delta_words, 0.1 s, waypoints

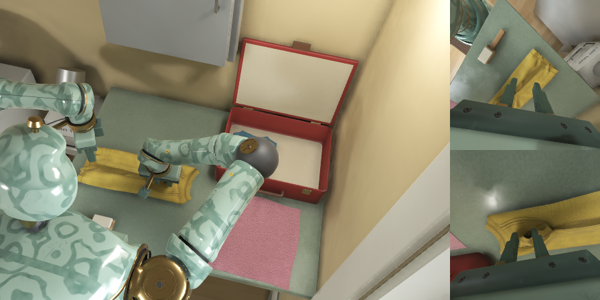R -94 1073 636, 5 98 21, -98 1 18, 27. L -286 952 648, 0 100 0, -27 0 96, 33. Base. Camera 1114, 7 81 58, 100 -8 0

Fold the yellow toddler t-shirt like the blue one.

R right 0 tipnear 1 close 6 L down 1 tipnear 1 B500500500
